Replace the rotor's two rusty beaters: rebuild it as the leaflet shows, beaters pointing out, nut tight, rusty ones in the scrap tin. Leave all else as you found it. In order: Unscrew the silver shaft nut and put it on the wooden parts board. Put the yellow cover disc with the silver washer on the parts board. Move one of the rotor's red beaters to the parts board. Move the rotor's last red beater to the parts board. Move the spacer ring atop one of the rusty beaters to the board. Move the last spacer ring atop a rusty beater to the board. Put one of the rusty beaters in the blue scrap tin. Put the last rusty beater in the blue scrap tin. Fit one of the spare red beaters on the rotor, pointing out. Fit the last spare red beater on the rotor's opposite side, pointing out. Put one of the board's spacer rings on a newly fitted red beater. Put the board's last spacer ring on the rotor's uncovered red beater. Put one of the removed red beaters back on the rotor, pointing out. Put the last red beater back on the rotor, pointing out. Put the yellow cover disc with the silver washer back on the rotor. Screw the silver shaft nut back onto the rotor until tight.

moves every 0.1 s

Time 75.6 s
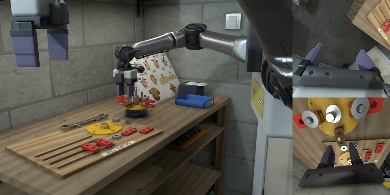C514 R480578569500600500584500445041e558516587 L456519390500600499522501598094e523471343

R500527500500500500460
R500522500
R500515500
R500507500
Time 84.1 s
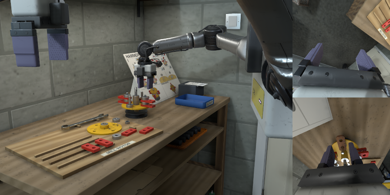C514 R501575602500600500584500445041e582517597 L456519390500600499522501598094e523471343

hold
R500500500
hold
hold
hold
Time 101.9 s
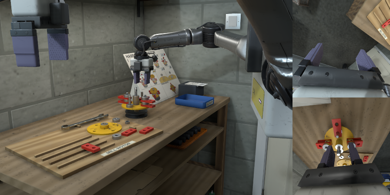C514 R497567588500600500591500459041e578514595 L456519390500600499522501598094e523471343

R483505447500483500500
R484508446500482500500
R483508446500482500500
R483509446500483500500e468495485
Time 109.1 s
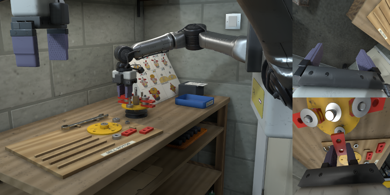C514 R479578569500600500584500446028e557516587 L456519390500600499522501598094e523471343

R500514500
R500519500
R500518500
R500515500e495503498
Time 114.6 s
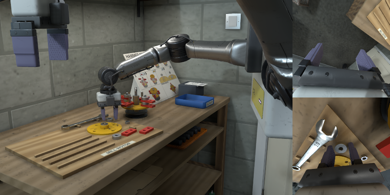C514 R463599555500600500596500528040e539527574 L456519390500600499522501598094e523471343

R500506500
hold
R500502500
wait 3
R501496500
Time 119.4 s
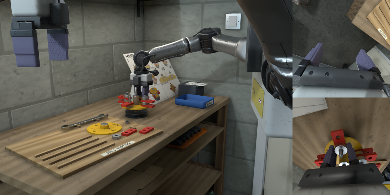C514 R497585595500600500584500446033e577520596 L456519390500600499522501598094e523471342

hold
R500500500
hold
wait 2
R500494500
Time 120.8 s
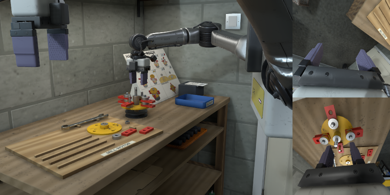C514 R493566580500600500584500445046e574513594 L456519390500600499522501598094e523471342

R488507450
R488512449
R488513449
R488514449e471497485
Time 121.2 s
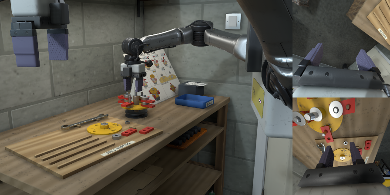C514 R488570559500600500584500445046e563512589 L456519390500600499522501598094e523471343

R488515448e469495482
R487515448
R487515449
R488515449
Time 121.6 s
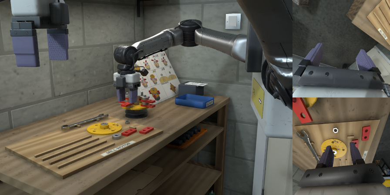C514 R483577537500600500584500445046e549511581 L456519390500600499522501598094e523471343

R488515449
R488515449
R488516451e468505469
R490521457e472507471
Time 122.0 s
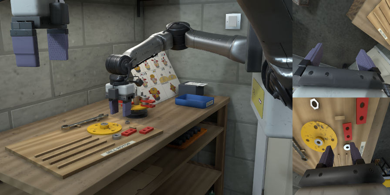C514 R478583515500600500584500445046e535514569 L456519390500600499522501598094e523471343

R492525466
R496522479
R498516491
R499509498
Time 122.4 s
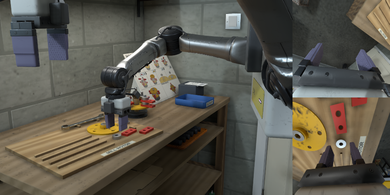C514 R476592505500600500584500445046e528518561 L456519390500600499522501598094e523471343

hold
hold
hold
hold
R500504500
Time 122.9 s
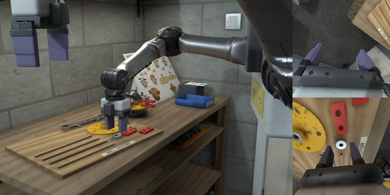C514 R476593505500600500584500446046e528519561 L456519390500600499522501598094e523471343

R500508500
R500513500
R500515500500500500460
R500514500500500500460
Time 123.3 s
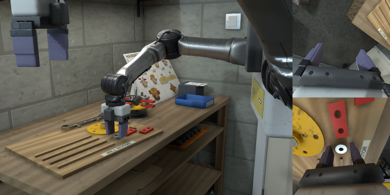C514 R476599505500600500584500446046e527522561 L456519390500600499522501598094e523471343

R500509500500500500460
R500504500
R500502500500500500461
hold
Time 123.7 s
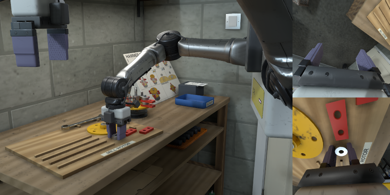C514 R475601505500600500584500445032e527523560 L456519390500600499522501598094e523471343

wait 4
R500494500
R500487501
R500478506
R501473513
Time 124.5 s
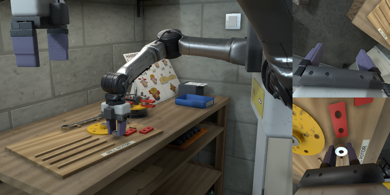C514 R476596506500600500584500446032e528520562 L456519390500600499522501598094e523471342

R503473526
R505476537e522485523
R506479546e526487526
R506481550e528490526
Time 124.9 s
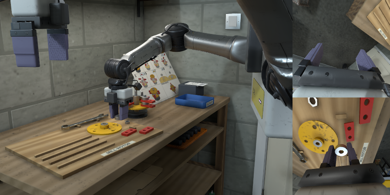C514 R477585520500600500584500445032e537514571 L456519390500600499522500598094e523471342

R506482552
R506482552
R506481551
R506482551
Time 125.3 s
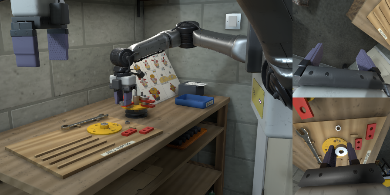C514 R480577542500600500584500446032e550513581 L456519390500600499522500598094e523471342

R506481551
R506482551
R505485549e520497511
R505490546e515497508
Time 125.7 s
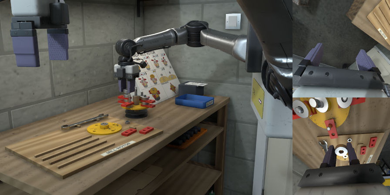C514 R482570564500600500584500446032e560512588 L456519390500600499522500598094e523471342

R504501536
R503512525
R502515513
R501512504
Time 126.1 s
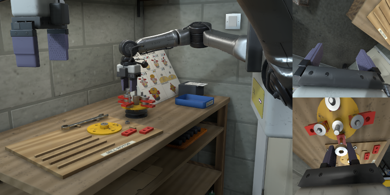C514 R484573575500600500584500445032e563514590 L456519390500600499522501598094e523471342

R500507500
hold
hold
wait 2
R499502499
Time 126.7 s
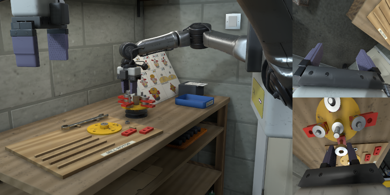C514 R484575575500600500584500445032e563515590 L456519390500600499522501598094e523471342

R499505498
R500507499
R500508500
R500509500
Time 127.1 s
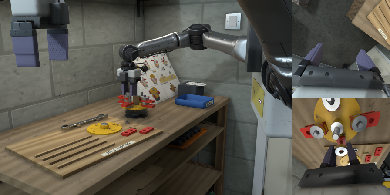C514 R484578575500600500584500445032e563516590 L456519390500600499522501598094e523471342

R500509500
R500513500
R500516500
R500514500
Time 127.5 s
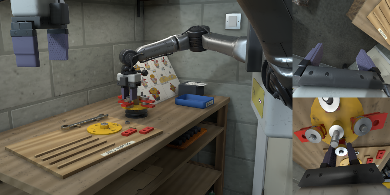C514 R484582575500600500584500446032e562518590 L456519390500600499522501598094e523471343

R499509500
hold
hold
R500501500500500500514
hold
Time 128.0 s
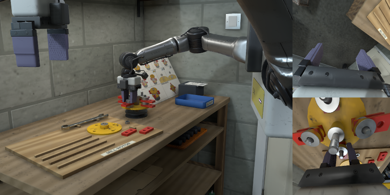C514 R484585575500600500584500446032e562519590 L456519390500600499522501598094e523471343

hold
hold
hold
hold
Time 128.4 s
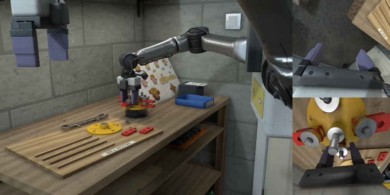C514 R484586575500600500584500446046e561519589 L456519390500600499522501598094e523471342

hold
hold
R500493500
R500484499500500500495
R500473498
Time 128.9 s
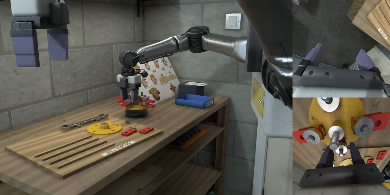C514 R484582575500600500584500446046e562518590 L456519390500600499522501598094e523471342

R503468493
R509477478e505486500
R515492463
R519506454
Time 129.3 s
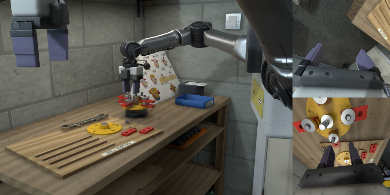C514 R487573566500600500584500446041e564513590 L456519390500600499522500598094e523471343

R520513451
R520517451
R520518451
R521519451e486500493
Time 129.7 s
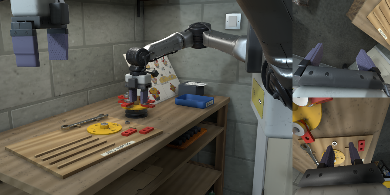C514 R495579548500600500584500445041e562514589 L456519390500600499522501598094e523471343

R520519452
R517521458
R515525466
R510522479
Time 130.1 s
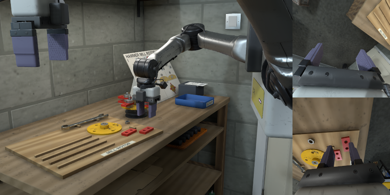C514 R503589528500600500584500445041e555516585 L456519390500600499522501598094e523471342

R504517490
R501509497
hold
R500500500
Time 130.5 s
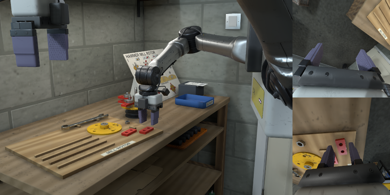C514 R504594525500600500584500446041e553518584 L456519390500600499522501598094e523471343

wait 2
R500504500
R499508500
R499512500
R500514500500500500460
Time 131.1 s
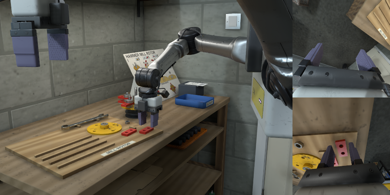C514 R504597525500600500584500446041e552520584 L456519390500600499522501598094e523471342

R501513500
R500509500
hold
R500501501
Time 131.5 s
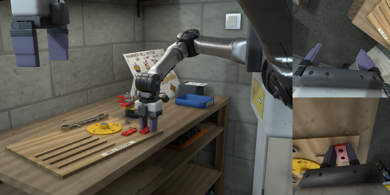C514 R504601525500600500584500445028e551522584 L456519390500600499522501598094e523471342

hold
hold
R500500500
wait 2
R500494500
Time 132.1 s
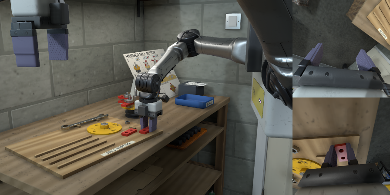C514 R504601525500600500584500445028e551522584 L456519390500600499522501598094e523471342

R500487500e502490500
R499478503
R499473508
R499471516
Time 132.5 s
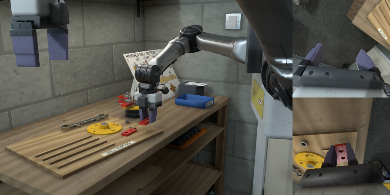C514 R504591527500600500584500446028e554518585 L456519390500600499522500598094e523471343

R499472525
R499474535
R498477542
R498480547e530495513
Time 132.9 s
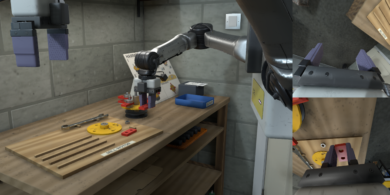C514 R504582540500600500584500446028e565515590 L456519390500600499522500598094e523471343

R498481549e528496511
R498481551e527499510
R498482551e524500508
R498481551
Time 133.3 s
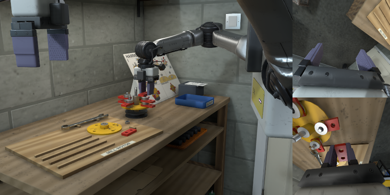C514 R503573564500600500584500446028e576514595 L456519390500600499522501598094e523471342

R498482550
R498483549
R498486548
R498489546
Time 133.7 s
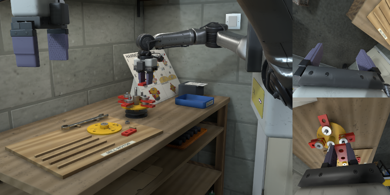C514 R502566585500600499584500446028e582515596 L456519390500600499522500598094e523471342

R498495543
R498503537e499500500
R498511530
R498517520
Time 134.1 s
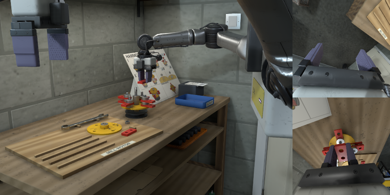C514 R501567599500600500584500446028e583515597 L456519390500600499522501598094e523471342

R499521512
R500518505
R500513501
R500507500
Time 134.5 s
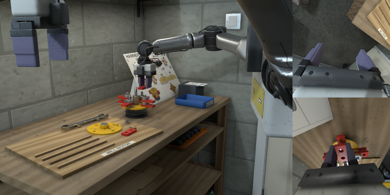C514 R501575602500600500584500446028e582518597 L456519390500600499522501598094e523471342

hold
hold
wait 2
R500502500
R501505500
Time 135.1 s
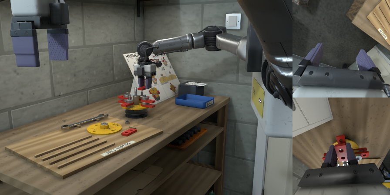C514 R501576602500600500584500446028e582518597 L456519390500600499522501598094e523471342

R501507500
R501509500
R500510500
R500511500
